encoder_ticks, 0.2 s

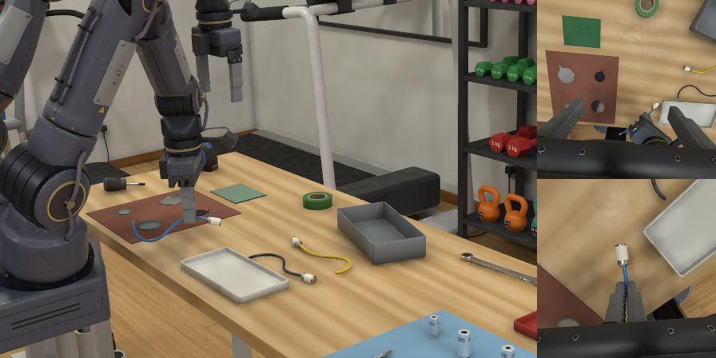R joints -13 27 10 122 -34 44 87, 355 -105 66, 0 0 -100, -60 -80 0, 3. L joints -37 41 0 64 -16 88 39, 481 -32 269, 0 0 -100, 0 -100 0, 110. Torso joints 469. Camera -348 -1503 623, 51 81 -30, 83 -55 -6
1900,2360,2160,3437,1657,2547,3033,3,1629,2513,2047,2774,1867,3047,2493,110,469

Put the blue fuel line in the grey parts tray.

1947,2303,2134,3403,1701,2601,3020,0,1629,2513,2047,2773,1867,3047,2492,110,469
